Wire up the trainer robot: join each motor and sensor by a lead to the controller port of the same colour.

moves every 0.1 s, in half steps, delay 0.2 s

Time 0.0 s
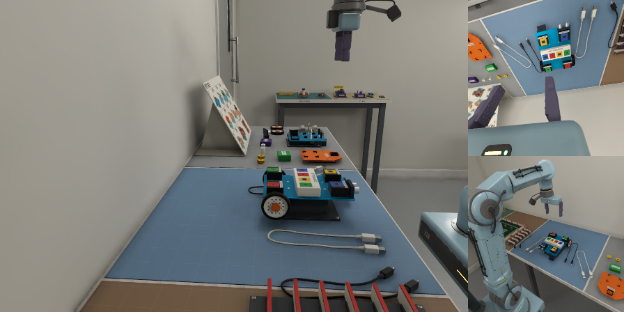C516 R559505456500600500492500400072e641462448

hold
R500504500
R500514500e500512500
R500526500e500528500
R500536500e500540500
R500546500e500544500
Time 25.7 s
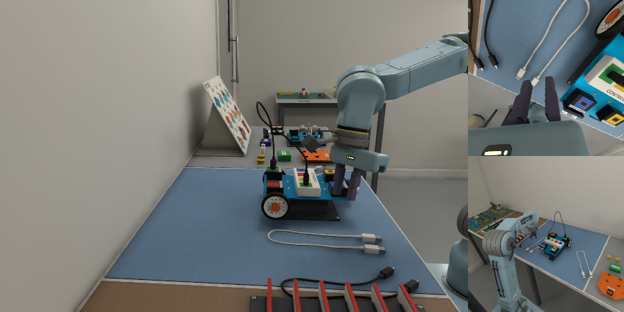C516 R551570410490599491441501581023e632503442

R520522406522502468500
R520524412520502470500
R519528430520502473500
R518528449518502475500
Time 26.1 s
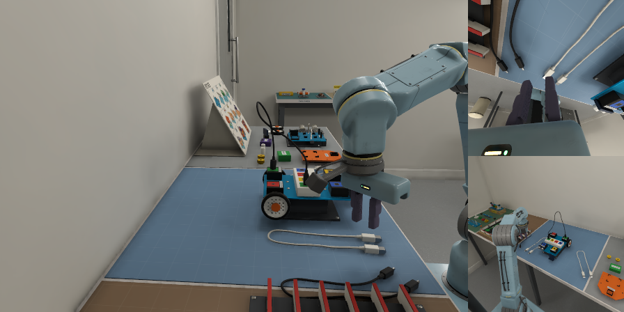C516 R555574390513599508442501582023e616510431

R513522474514502483500
R508514491508500488500
R504508498504500493500
R501504499
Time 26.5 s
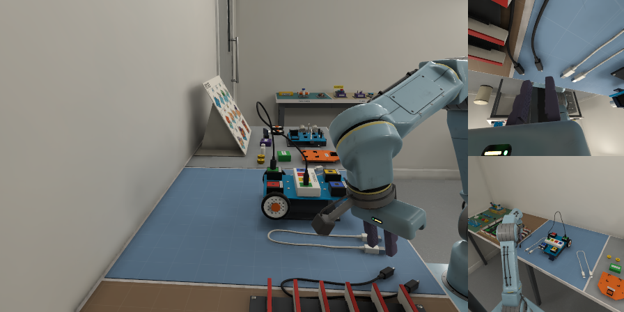C516 R558579383527595519443500582023e608515423

hold
hold
hold
R506512500
R510526501
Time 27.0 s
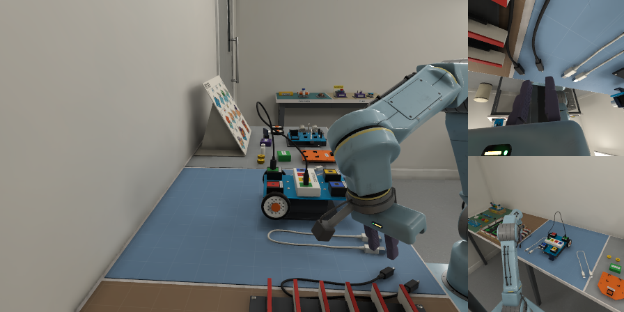C516 R558580383528594519443500582023e608516423

R514536502
R516542504
R514538505
R509530505
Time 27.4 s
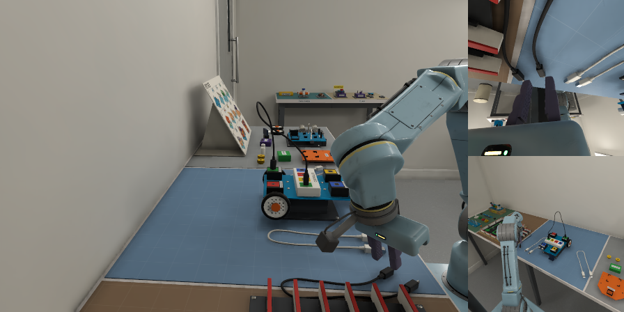C516 R561586383528594519443500582023e608515423

R506520503
R503512503
R501506501
hold
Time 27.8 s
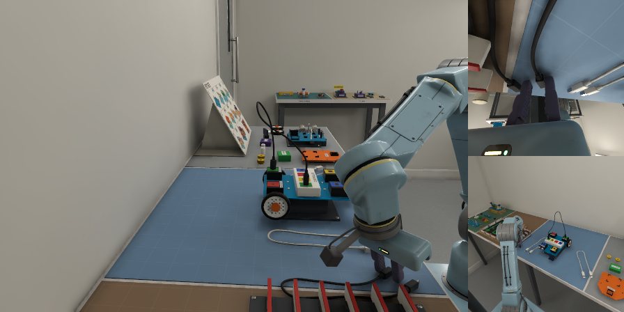C516 R563592384528594519443500582023e608515423

hold
R500500500500500500477
hold
hold
hold
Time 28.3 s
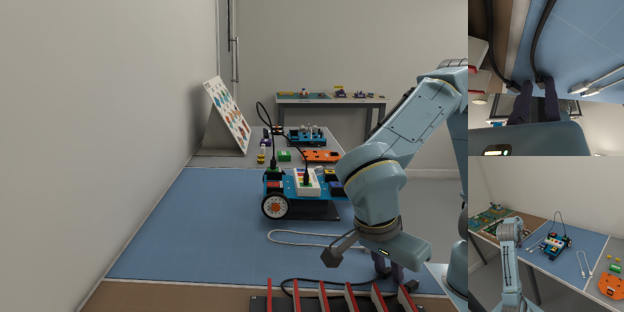C516 R563592384528594519443500582019e608515423

hold
hold
hold
hold
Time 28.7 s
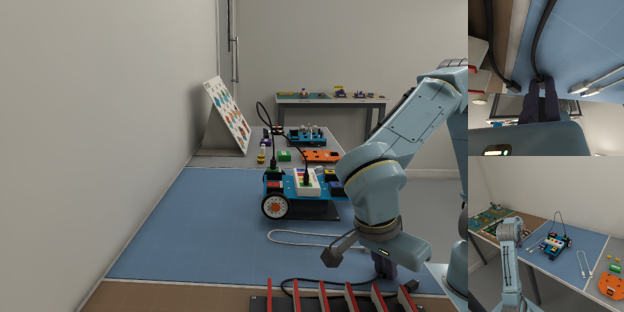C516 R563592384528594519443500582011e609515423

R497488503494496503500e503496514
R495474509489494506500
R491462521482490510500
R487460532476488513500
R483462544474488516500
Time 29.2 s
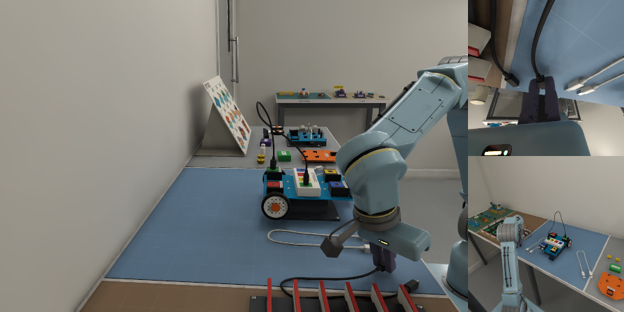C516 R562587386523597513439504579011e612512428

R482466549472486518500
R482468551471486516500
R483470556471486516500
R482472557471486516500
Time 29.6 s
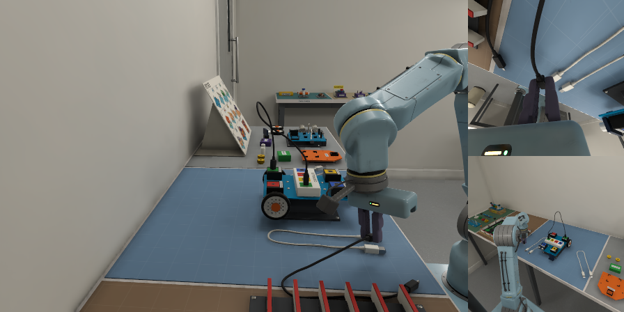C516 R558580395511599496431511572011e620508436

R480470559471484516500
R480472559471484516500
R482474557472486515500
R483474556474486516500
